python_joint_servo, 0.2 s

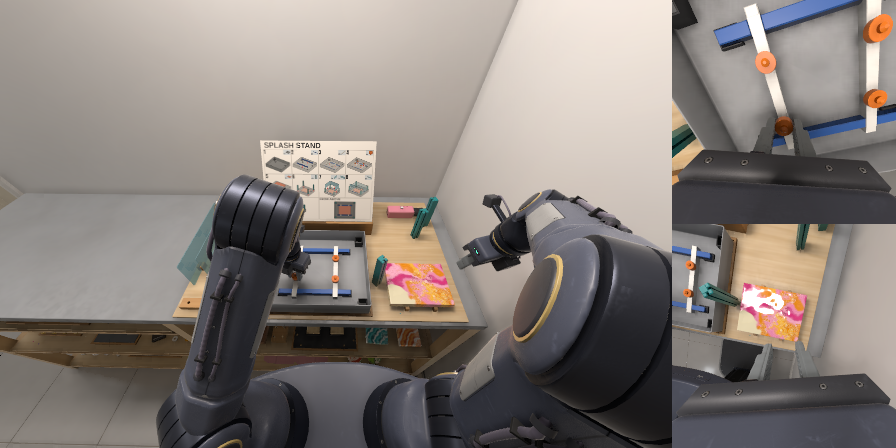R joints -81 27 -118 115 23 58 -62, 360 -332 260, 25 6 -97, 26 -97 0, 32. L joints -45 52 -49 108 27 39 -33, 440 137 61, 0 0 -100, -36 -93 0, 24. Torso joints 577. Base. Head 0 47. Camera 52 -1 731, 68 0 -73, 0 -100 0
right.servo_j([-1.409, 0.475, -2.061, 2.005, 0.405, 1.012, -1.083])
right.gripper.move(0.032)
left.servo_j([-0.794, 0.912, -0.847, 1.880, 0.467, 0.673, -0.584])
left.gripper.move(0.024)
torso.move(0.577)
base.move(0.000, 0.000, 0.000)
head.move(-0.001, 0.820)

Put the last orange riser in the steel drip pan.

left.servo_j([-0.781, 0.919, -0.835, 1.883, 0.474, 0.655, -0.591])
left.gripper.move(0.000)
